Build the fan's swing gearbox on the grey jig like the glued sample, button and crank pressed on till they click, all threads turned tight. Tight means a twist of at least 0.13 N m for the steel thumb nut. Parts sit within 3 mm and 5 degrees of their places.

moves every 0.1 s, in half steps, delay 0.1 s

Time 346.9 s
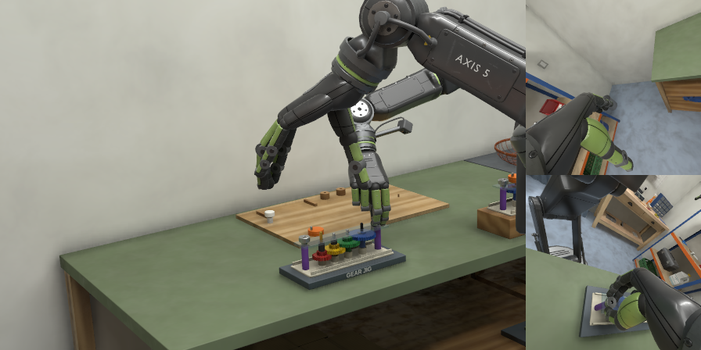C516 R552647680500600499499499400013t515532623i524561624m506558625r490540563l479540557e616578727 L510576511501600500594499466096t515512623i521394624m504394625r487393622l472396602e592562470

R504498502500558500500t502517495r500500497l501500498e547492509
R504498502500558500500l501501498 Le503496501
R503498501500550500500r500500497l500501498
R504498500498540501500
R504498500498522501500t502518494r500501497l500500498
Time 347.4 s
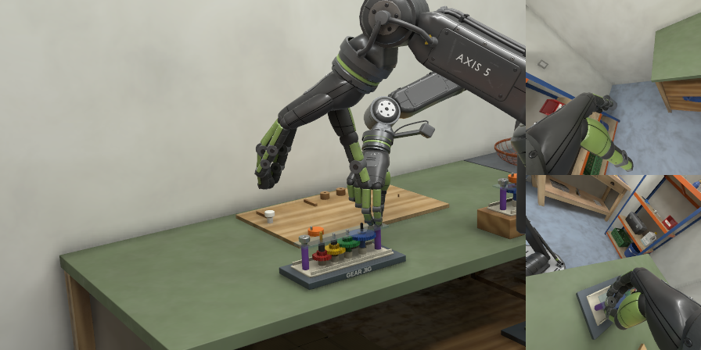C516 R552647680500600499453499412012t515532623i523561624m505558625r490540560l479541554e626576729 L510576511501600500594499466096t515512623i521394624m504394625r487393622l472396602e592561470

R503498501500508500500
Rr500501498l500501498
hold
Rt501511497i500495499m500492496r500501499l500501498
hold
Rt500506499i500497499m500496498l500500499
Rt500501500i499500500m500499500r500499500l500500501
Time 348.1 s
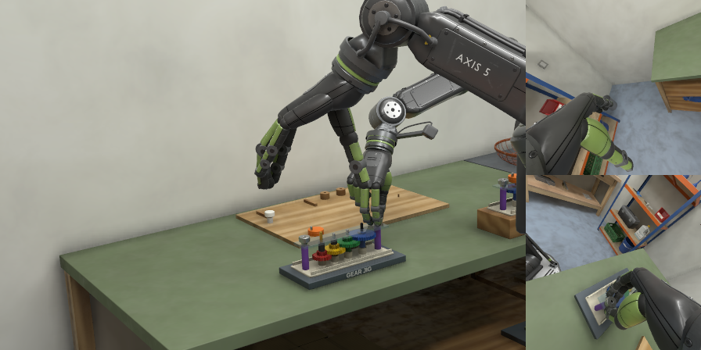C516 R552647680500600499450499413014t514531624i523561625m505558626r490541557l478542551e627576729 L510576511501600500594499466096t515512623i521394624m504394625r487393622l472396602e592561470

Rt500498500i499502500m500502500
Rt500496500i499504500m500504500
Rt500493500i500508500m500512500r500499502l501499502
Ri501508500m500512499r500499504l501498503
Rt501497500i501504500m501508499r500499504l500499502
Rm501503500r499501505l501498503
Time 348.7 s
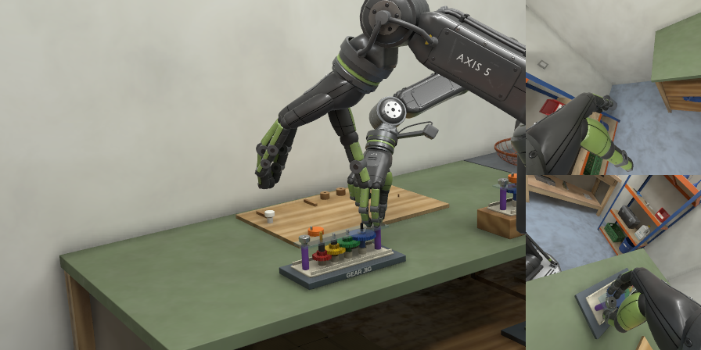C516 R552647680500600499450499413031t515524624i523570625m506571625r490539561l478540554e627576729 L511576511501600500594499466096t515512623i521394624m504394625r487393622l472396602e592561470

R502498499m501499500l501498503
R501498497i500500501r500501503
R499498498500486500500m500499500r500500502l500500502
R500498500500462500500r500500502
R501500502500446500500r500500502l500500501
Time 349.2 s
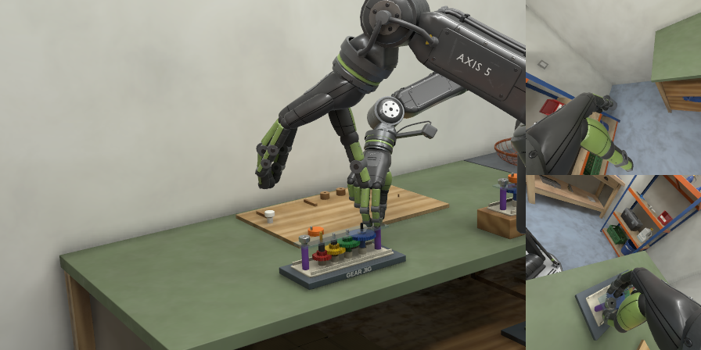C516 R552647680500600499462499408031t515524624i523570626m506570625r490540565l479538558e624577728 L511576511501600500594499466096t515512623i521394624m504394625r487393622l472396602e592561470

R501500502500440500500l500500501
R501500502500440500500l500500501e449500489
R500498500501440502500
R502498499501440502500l500501501
R503498501502438499500
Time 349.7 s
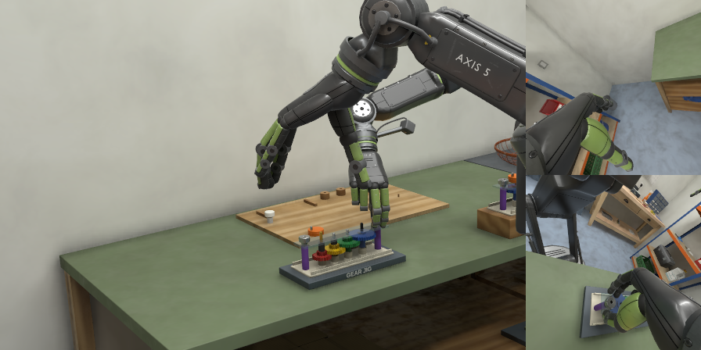C516 R552647680500600499517499401031t515524624i523570626m506570625r490540566l478539559e611578725 L510576511501600500594499466096t515512623i521394624m504394625r487393622l472396602e592562470

R503500501502444499500
R502498499500454500500e463496485
R503498498500470500500
R502498499500486500500
R503500501
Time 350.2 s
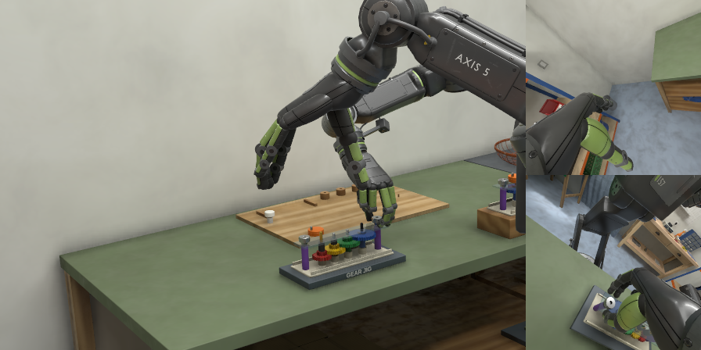C516 R552647679500600499551499414031t515524624i523570626m506570625r490540566l478539560e602578722 L510576510501600500594499466096t515512623i521394624m504394625r487393622l472396602e592561470

hold
hold
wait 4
R504496502t500503500i500494499m500495500
R505496504
R503496505501502502500t500503501i500494500m500495500
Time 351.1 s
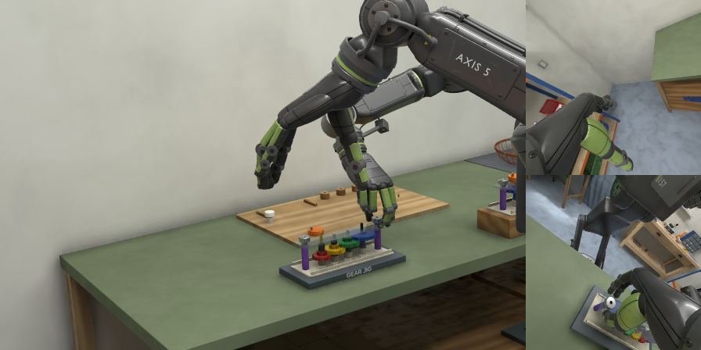C516 R552646680500600499550499414025t515526624i524566625m506567625r490540566l478539560e603578722 L510576511501600500594499466096t515512623i521394624m504394625r487393622l472396602e592561470

R502498503t500503500i500496500m500495500
R503498501500504500500t500503500i500496500m500495500
R503498501500508500500t500505500i500495500m500495500
R503498501500512500500i500496500m500495500
R503500501500518500500t500499500i500499500m500499500
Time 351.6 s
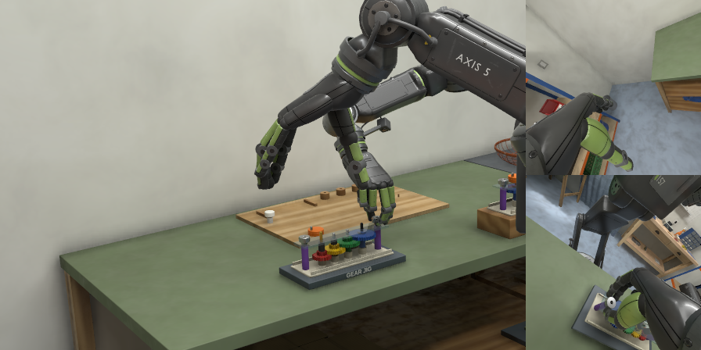C516 R552646680500600500546500411016t515529624i524561626m506561626r490540566l478539560e604578723 L510576510501600500594499466096t515512623i521394624m504394625r487393622l472396602e592561470

R503500501500526500500t501507498i499497499m500496498r500500499l501500499
R502500503500534500500t502516494i499493497m499493496r500500497l501500497
R502498503498546501500t502523492i498490496m499490495e538494512
R501498502498554501500r500500497
R503498501500558500500i498489496m500490495r500500497l501500498
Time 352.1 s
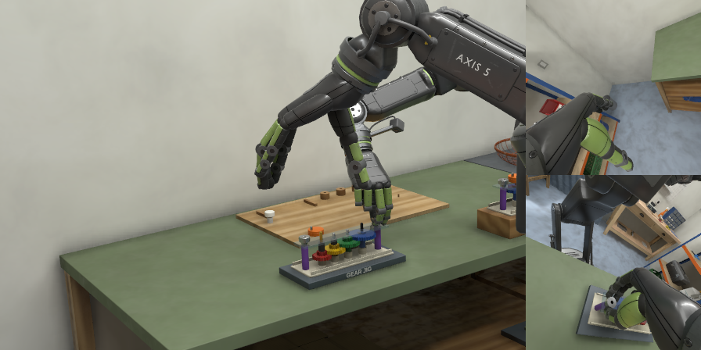C516 R552647680500600500510499401012t515532623i524559625m506559625r490540563l479539557e613577726 L510576511501600500594499466096t515512623i521394624m504394625r487393622l472396602e592562470

R503498501500558500500t503520493m500490496l501500498
R501498502498558501500r500500497l500500498
R501496502498558501500r500500497l500500498e546490507
R502496499500550500500
R501498497500538500500r500501497l500501498
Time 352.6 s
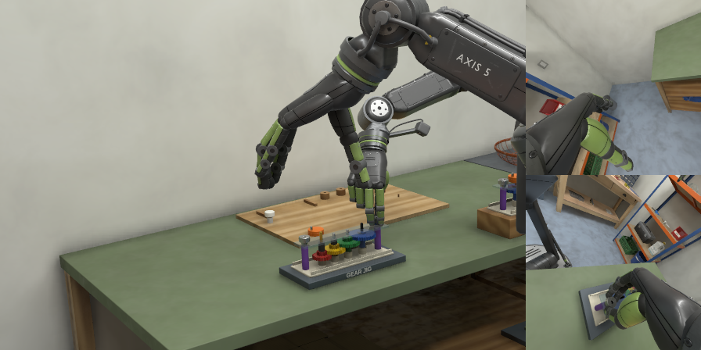C516 R552647680500600499463500407012t515532624i524559625m506559625r490540559l479539554e625576728 L511576511501600500594499466096t515512623i521394624m504394625r487393622l472396602e592562470

R501498497498522501500
hold
Rr499501499l500501499
hold
Rt503516495i498493498m500493497r500501499
R502496499502500499500t501506499i499498499m500498499r501500500
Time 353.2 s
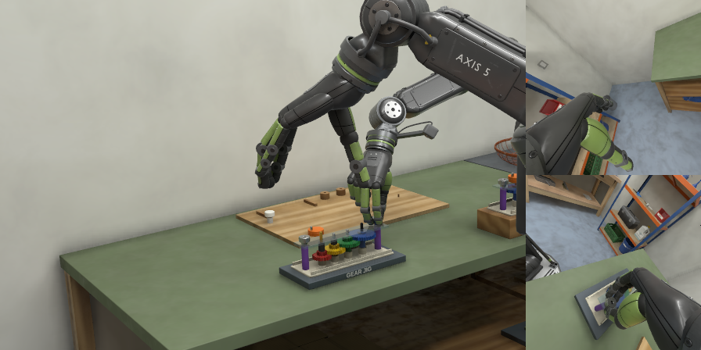C516 R552647680500600499450499413012t515531624i524558625m506559625r490542557l478541552e627576729 L511576511501600500594499466096t515512623i521394624m504394625r487393622l472396602e592562470

R502498499t500499500i500501500m500501500l500499501
Rt500497500i500503500m500503500
Rt500496500i500505500m500505500
Rt500493500i500510500m500511500r499499502l500500502
Rt500493500i500508500m500509500r499499506l500500503
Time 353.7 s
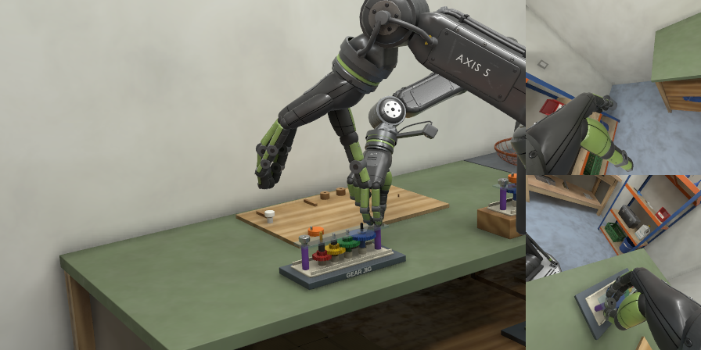C516 R552646680501600500450500413020t515527624i524563625m506563625r491542557l478540553e627576729 L510576511501600500594499466096t515512623i521394624m504394625r487393622l472396602e592562470

Rt500497500m500505500l501499503
Rl500500502
Rr500500502l500500502
R500498500500496500500r500500502l500500502
R501498502500474500500r500500502
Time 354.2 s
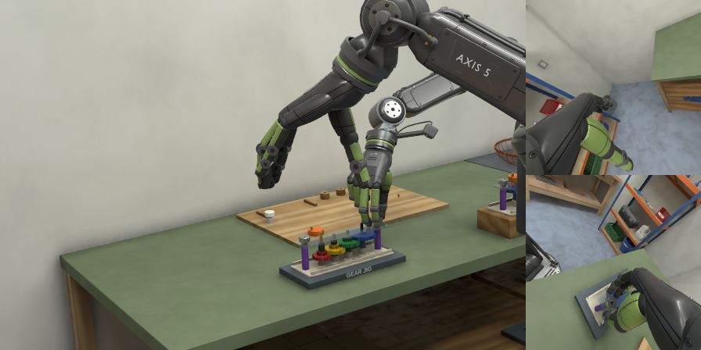C516 R552646680501600500451500413031t515523624i524570625m506570625r490540563l478540557e626576729 L511576511501600500594499466096t515512623i521394624m504394625r487393622l472396602e592562470

R502498503500452500500r500500502l501500502
R501500502500442500500r500500502
R500500500500440500500
R500498500500440500500l500499501e449502489
R502498499500440500500
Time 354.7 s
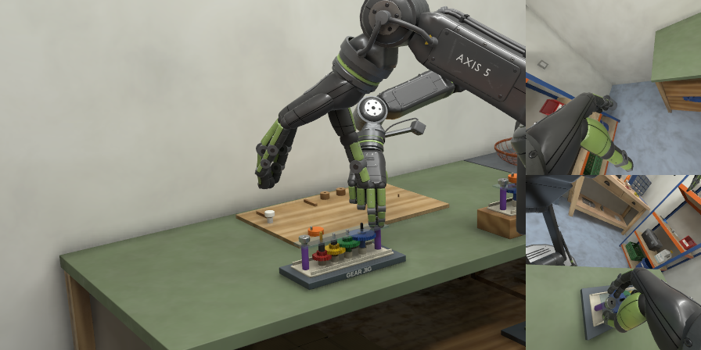C516 R552647680500600500494500400031t515523624i524570625m506570625r490540566l479540559e615578727 L510576511501600500594499466096t515512623i521394624m504394625r487393622l472396602e592562470

R503500501500440500500e445494482
R503500501500440500500
R502496499501448502500
R502496499501460502500
R503500501500478500500
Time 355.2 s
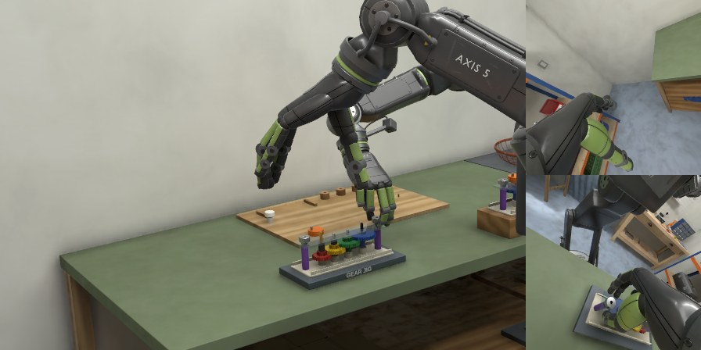C516 R552646679500600499548500412031t515523624i524570625m506570625r490540566l478539560e603577722 L510576510501600500594499466096t515512623i521394624m504394625r487393622l472396602e592562470

R503500501
hold
hold
R504498502t500504500i500496500m500495500
R505498504500502500500
Rt500504500
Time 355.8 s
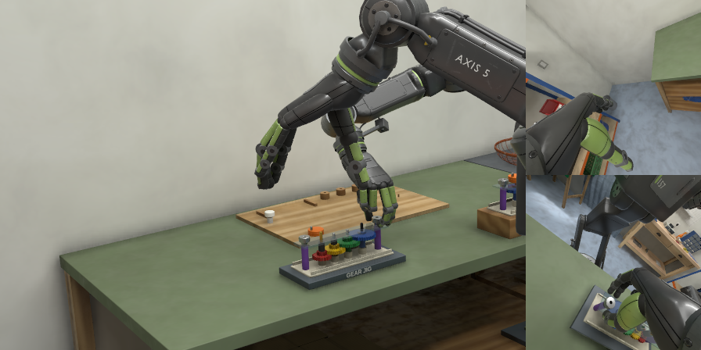C516 R552646680500600499550499414028t515525624i524568625m506568625r490540566l478539560e603578722 L510576511501600500594499466096t515512623i521394624m504394625r487393622l472396602e592562470

R503498501500504500500t500504500i500496500m500495500
R503500501500506500500i500496500
R503500501500506500500t500504500i500496500m500495500
R503498501500510500500t500499500i500496500m500495500
R503498501500518500500i500496500m500495500
